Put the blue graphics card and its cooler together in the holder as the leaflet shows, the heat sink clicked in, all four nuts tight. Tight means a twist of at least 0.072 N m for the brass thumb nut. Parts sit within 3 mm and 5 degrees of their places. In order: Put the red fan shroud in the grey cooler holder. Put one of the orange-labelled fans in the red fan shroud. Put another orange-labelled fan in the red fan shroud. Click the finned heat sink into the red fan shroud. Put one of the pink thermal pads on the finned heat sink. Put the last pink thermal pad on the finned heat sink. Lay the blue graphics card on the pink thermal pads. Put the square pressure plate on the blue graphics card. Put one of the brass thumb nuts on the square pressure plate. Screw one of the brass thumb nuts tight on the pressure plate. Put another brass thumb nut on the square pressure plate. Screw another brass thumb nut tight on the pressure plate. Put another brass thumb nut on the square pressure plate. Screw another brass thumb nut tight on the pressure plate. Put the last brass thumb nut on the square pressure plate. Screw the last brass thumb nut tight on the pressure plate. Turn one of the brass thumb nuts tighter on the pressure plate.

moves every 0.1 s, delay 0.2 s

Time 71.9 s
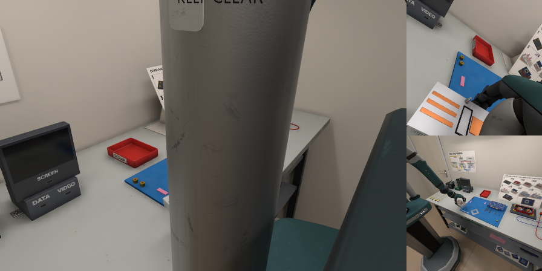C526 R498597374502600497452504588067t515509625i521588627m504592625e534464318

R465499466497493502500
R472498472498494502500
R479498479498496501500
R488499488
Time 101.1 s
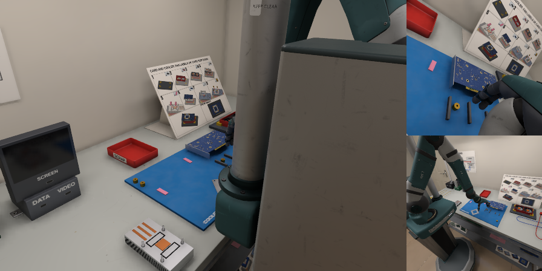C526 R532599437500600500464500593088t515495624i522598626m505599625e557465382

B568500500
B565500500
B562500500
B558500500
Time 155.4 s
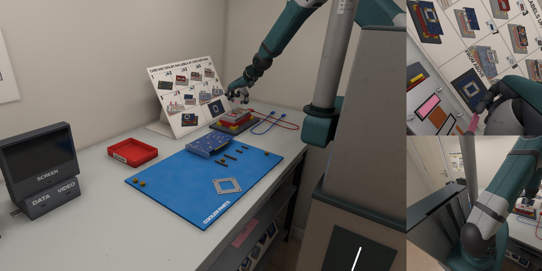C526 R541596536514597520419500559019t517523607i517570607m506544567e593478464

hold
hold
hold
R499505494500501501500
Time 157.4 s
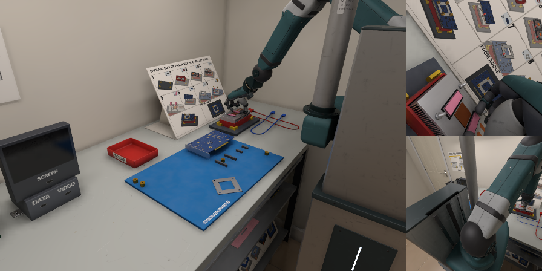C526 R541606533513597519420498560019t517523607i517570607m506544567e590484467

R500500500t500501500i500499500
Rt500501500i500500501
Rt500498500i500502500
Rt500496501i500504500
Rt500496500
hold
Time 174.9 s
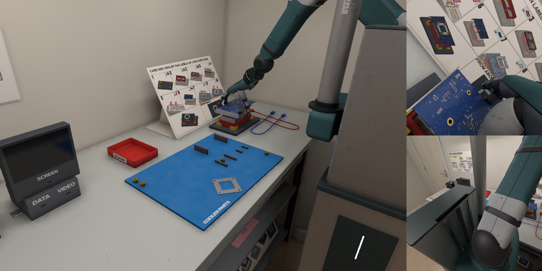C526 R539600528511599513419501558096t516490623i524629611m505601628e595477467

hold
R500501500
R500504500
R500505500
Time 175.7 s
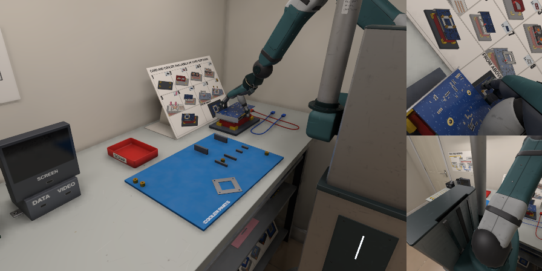C526 R539604528511599513419501558096t516490623i524629611m505601628e594480469

hold
hold
hold
Rt499500500m500509498
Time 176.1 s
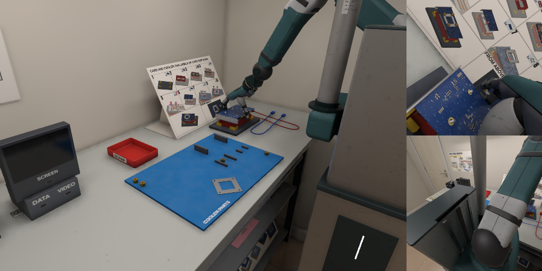C526 R539606528511599513419501558096t516490623i524629611m505601628e593481470

Rt498501500
Rm501509498
R500500500t498502501m501509498
Rt498504501m500509497
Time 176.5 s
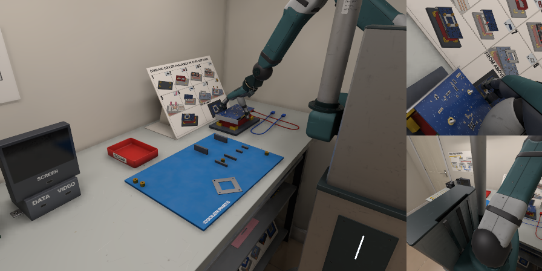C526 R539606528511599513419501558096t515490623i524629611m505608627e593481470

Rt498503501m500509497
Rt498499500m500507498
Rt497495498m500504499
Rt497494498m500503499
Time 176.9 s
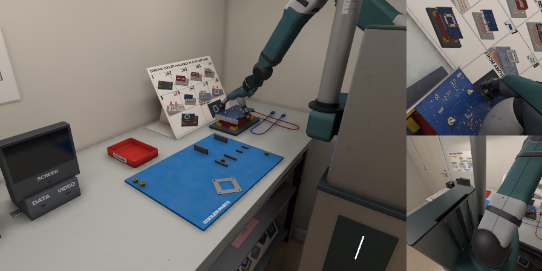C526 R539606528511599513419501558096t513491623i524629611m505618624e593481470

Rt498494498m500503499
Rt502498500m499505498
Rt504499500m499506497
R501498500m499507497
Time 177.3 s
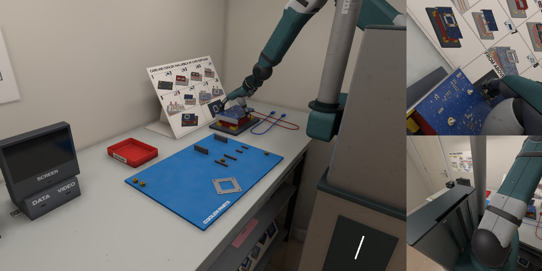C526 R539606528511599513419501558096t510485621i524629611m505623623e593481470

R501490500
R500481500
R500473500m500501499
R500471500
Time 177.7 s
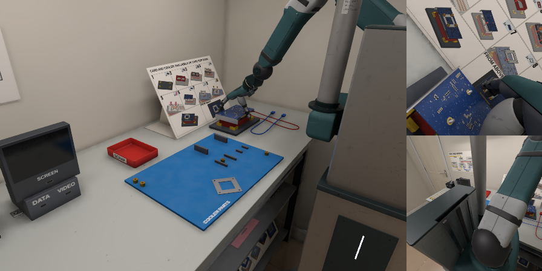C526 R539604528511599513419501558096t514484621i524629611m504631619e594480469

R500474500
R500480500
R500489500
hold
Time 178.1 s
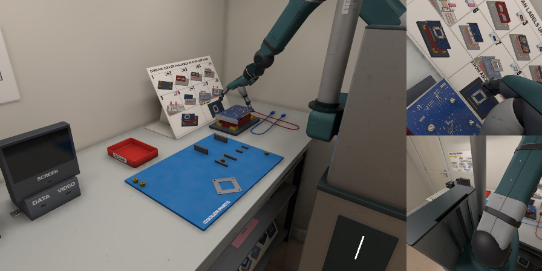C526 R539593528510599513419501558096t514484621i524629611m504632618e597474465

R500499500
hold
hold
Ri499497502m500492503
Rt501502501i496490507m500457507
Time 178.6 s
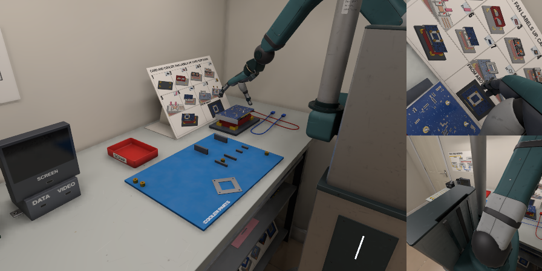C526 R539590528511599513419501558096t514484621i524629611m504632618e598472464

Rt500503501i493486508m501423485
Rt501504501i493483509m502425457
Ri495489505m502455454
Ri498492504
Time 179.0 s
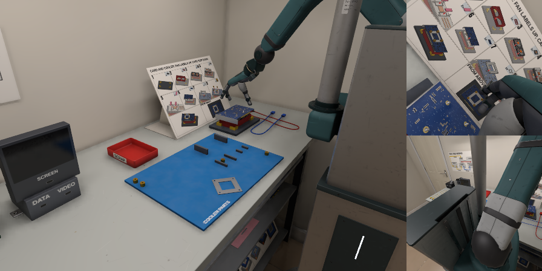C526 R539590528511599513419501558093t515486622i518618618m505570617e598472464

Rt500501501i499494502
Rm500500494
hold
R501500499t500506501i500496501
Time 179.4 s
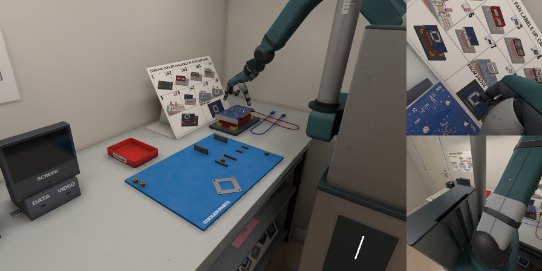C526 R539590528511599513419501558071t515488623i515605624m506543578e598472464

R502501491500499500500t500515500i500489500
R504502479500497500500t500515500
R506503466500496500500t500512495i500493498
R507503457500495500500t500511489i500492488
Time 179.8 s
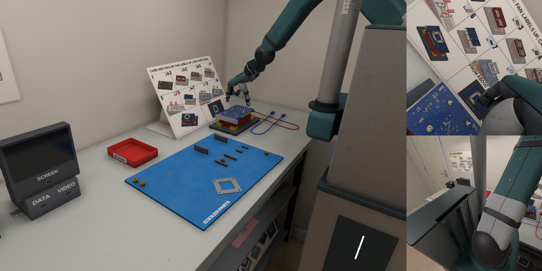C526 R540591526510599513418501557055t515498624i515593627m506544574e599472463

R509504451500495500500t501511484i501488482
R509505448500494501500t501510487i501490485
R508505448500493501500t501512492i501491492
R508505448499493500500t500510497i501490498
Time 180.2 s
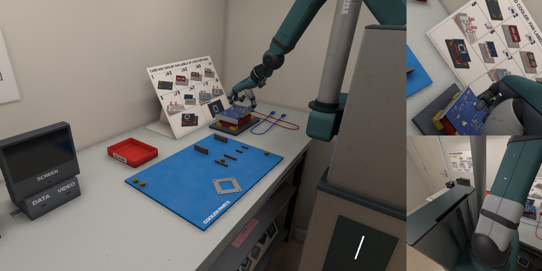C526 R543592508509599514414501551033t516514612i516579612m506544574e600467457

R508505448499492500500t500505499i500494499
R508505447499492500500i501495500
R508505449499491500500
R507504452499491500500
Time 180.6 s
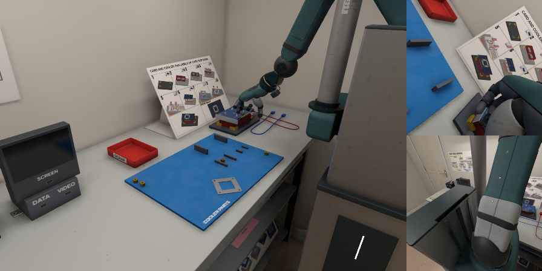C526 R547594487507599515409500542018t517524607i517570608m506544574e601463449

R505504461499493501500t501503500i500499500
R503503471499495501500t500500499i500498499
R502502482499497500500t500501500i500499500
R500500492500498500500i500498499
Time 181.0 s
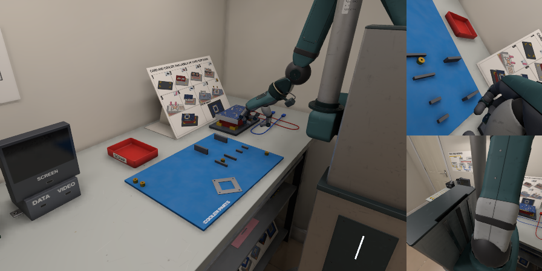C526 R550596470504599515405499532016t517524607i517568608m506544574e601460442

Rt500501500i500501500
Rt501502500
hold
Rt500501500 B494500500
B486500500
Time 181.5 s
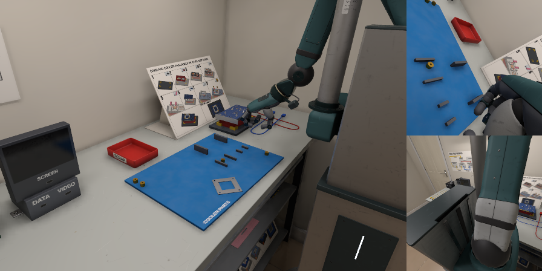C526 R550596466504599516404499529015t517525606i517567607m506544574e600460440

B481500500
B487500500
B495500506
B500500517
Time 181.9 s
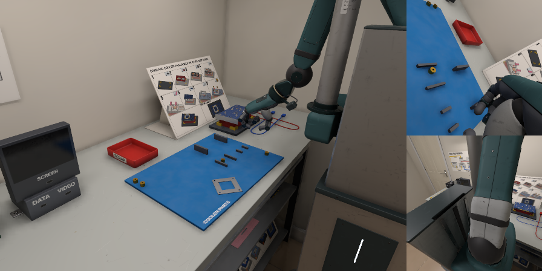C526 R547596463504599515404499529015t517526606i517568607m506544574e597460437

B500500533
R499500497 B500500547
R499500498 B500500559
B500500568
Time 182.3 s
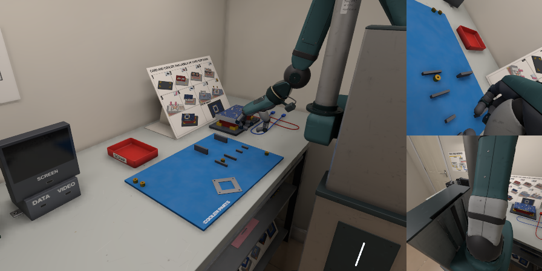C526 R544596458503599515403499525015t517526606i517568607m506544574e595460434

B500500574
B500500577
R500500499 B500500576
B500500571
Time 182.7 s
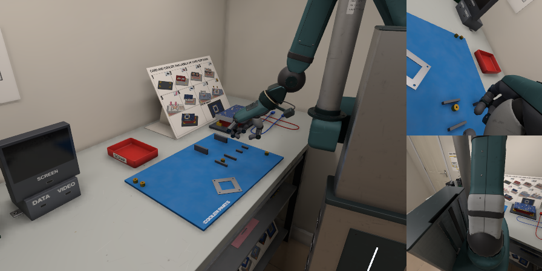C526 R535596442500599516400499506015t517526606i517568607m506544574e590460428

B500500564
B500500555
B500500542
R501500501 B500500528
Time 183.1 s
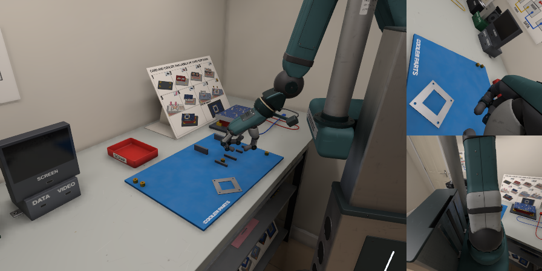C526 R529596422497599516401499485015t517526606i517568607m506544574e585460420

B500500513
R500500501
hold
hold
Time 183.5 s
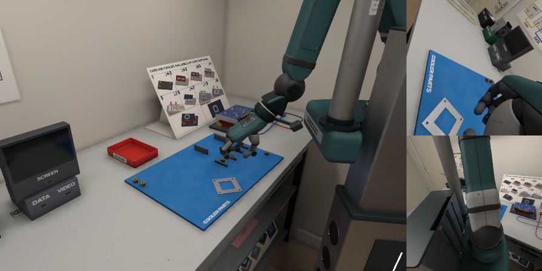C526 R528596413496599515403499477015t517526606i517568607m506544574e584460417

hold
R500512500 B500500500
R500526500
R499536500
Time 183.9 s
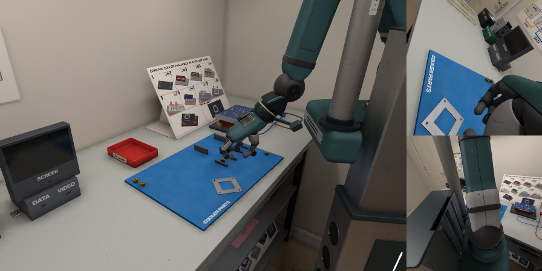C526 R528596414496599515403499477015t517526606i517568607m506544574e584460417

R499538500499501500500
R501532500
R501525500
R500521500
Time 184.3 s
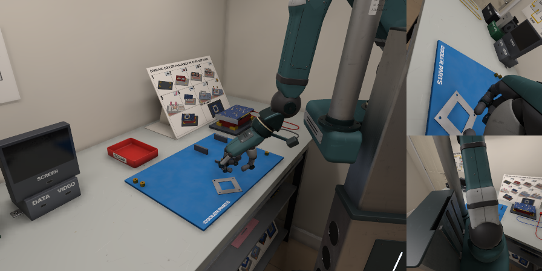C526 R527609414496599515403500477015t517526606i517568607m506544574e570470416

R500518500
R500511500
hold
Ri500500501
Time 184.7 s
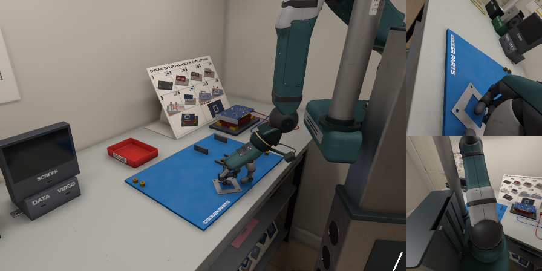C526 R527619414496599515403499478015t517526606i517568607m506544574e562479416

hold
Rt501504500i500496501
hold
hold
Rt500503500i500496500
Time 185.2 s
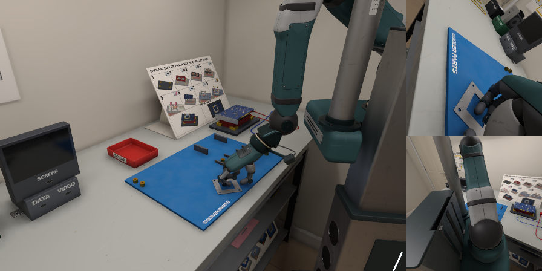C526 R527619414496599515402499478014t517527606i517567607m506544574e561479416

Ri501496500
Ri501496500
Rt500497500i501496501
Ri500496501
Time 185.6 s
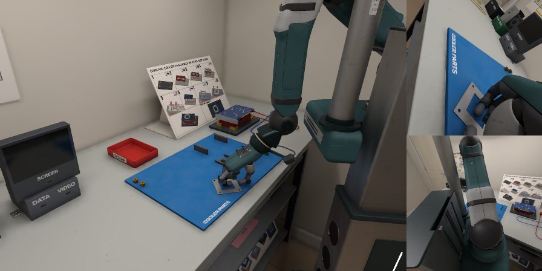C526 R527619413495599514402499478008t518531606i518564607m506544574e561479416

Ri500496501
Rt500501500i499500500
Rt500504499i500498499m500500498
Rt500505499m500500497
Rm500500497
Ri500497500m500500497
Rm500500497
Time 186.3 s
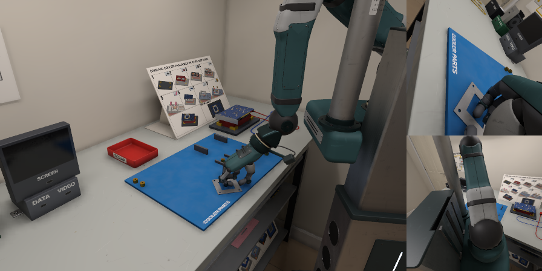C526 R527619413495599515403499478006t518532606i518561607m506544572e561479416

Rt500501500m500500497
Rt500502500m500500497
Ri500497499m500500497
Rm500500497
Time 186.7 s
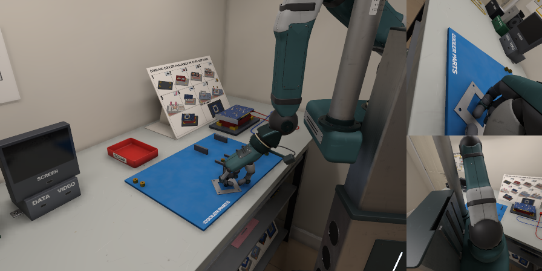C526 R527619413495599515403499478004t518533606i518561607m506544568e561479416

Rm500501498
hold
R502499500
R502489500
R501477500
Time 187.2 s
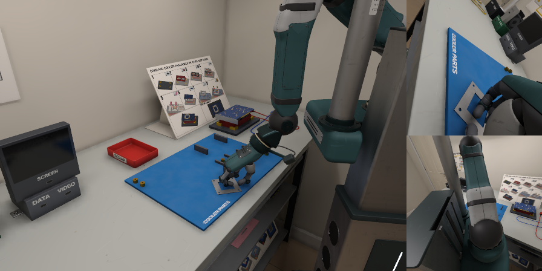C526 R527619413496599515403499478004t517533606i518561607m506545565e561479416

R500467500i500498500
R500464500m500500501
R499464501t500503501i500498502m500499510
R499477501t500503501i500497501
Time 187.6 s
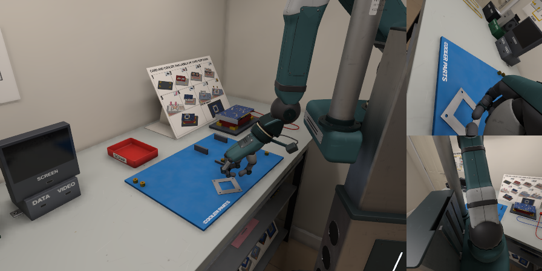C526 R527609413496599515403499478002t518535606i519558606m506545565e568472416

R500491501t500503501i500496501
Rt500503500i501495500
Rt500503500i501495500
Rt500504500
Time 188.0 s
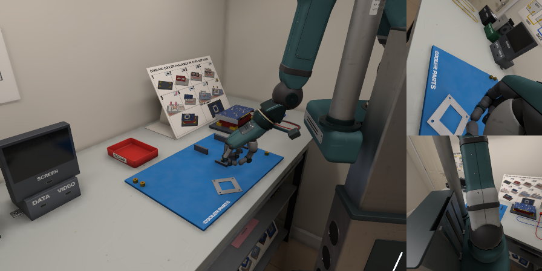C526 R527602414496599515403499478000t518538607i519555608m506544574e578464417

R501501500t500492500i499511500
R500504500499502500500t499486500i498517499
R500508500498503500500t499486499i498516499
R500510500497504499500t499491500
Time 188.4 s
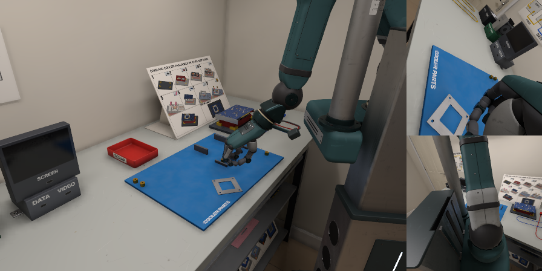C526 R527602414496599515402499478000t518537607i519557608m506544575e578464417

R501510500497504499500t500496500i499503500
R500509500497504500500
R500509500497504500500
R500510500497504500500
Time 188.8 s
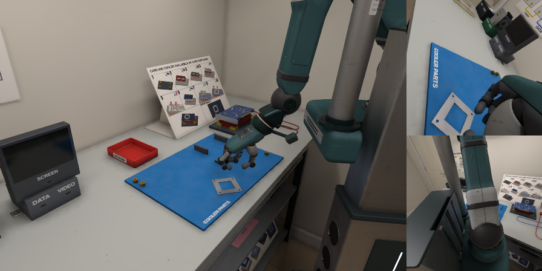C526 R527606414498599511401499483017t517525607i517569607m506544575e574467417

R500510500497504500500
R500509500497504500500
R501508500498503499500
hold
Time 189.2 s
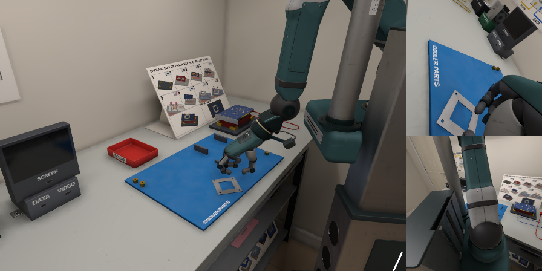C526 R527610413498600507401499489017t517525607i517569608m506544575e570470417

hold
R500500500
hold
R500503500
R500511500500500501500
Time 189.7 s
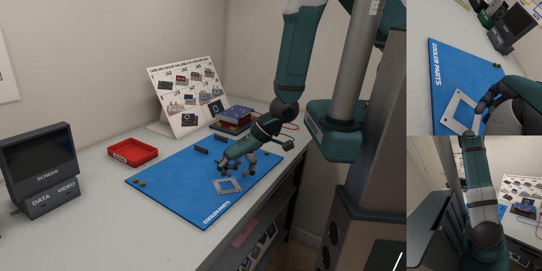C526 R527612413499600505400500491017t517525607i517569608m506544575e568472417

R500517500
R500520500
R500517500
R500510500
